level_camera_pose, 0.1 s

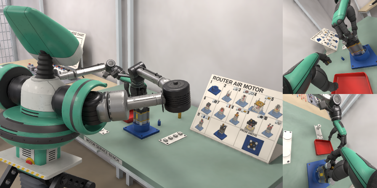R -28 572 1439, 0 100 -1, 3 1 100, 17, tips 9 31 124, 26 61 126, 6 65 126, -9 40 57, -22 41 51. L -22 602 1602, 31 94 -13, -86 34 37, 68, tips 15 -5 125, 24 -88 125, 6 -88 125, -10 -40 66, -22 -39 60. Base. Camera 722, 0 34 94, 100 -1 0
R493643610500600499503501600017t500500500i500500500m500500500r500500500l500500500 L495650651531594487414534537068t500500500i500500500m500500500r500500500l500500500 B500500500

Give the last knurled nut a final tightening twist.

R493640610500600499503501600031t504493500i500510499m500505499r500501505l500499503 L495650650531594487414534537068t500501500
